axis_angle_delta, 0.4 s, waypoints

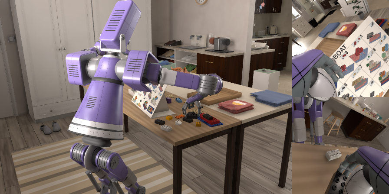R 392 -332 896, -1 1 -100, -32 95 1, 58, tips 16 9 125, 23 82 125, 6 82 125, -10 42 56. L 611 223 1113, 0 0 -100, -51 86 0, 46, tips 15 -17 124, 23 -78 125, 6 -78 125, -10 -41 66. Base. Camera -1073 -834 1498, 83 47 -30, 48 -88 -3

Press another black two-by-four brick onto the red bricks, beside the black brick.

right position: 7.9 -3.6 0.3; rotation: -0.01 -0.02 -1.00 27.7; gripper: 4.3; thumb: 0.1 3.1 -0.6; index: -0.1 -1.5 -0.2; middle: 0.0 -1.6 -0.4; ring: 0.0 0.1 -0.1
left position: 0.0 0.0 0.1; gripper: 4.6; thumb: 0.0 0.0 0.0; index: 0.1 0.0 0.1; ring: 0.0 0.0 -0.1
base: 0.0 0.0 0.0
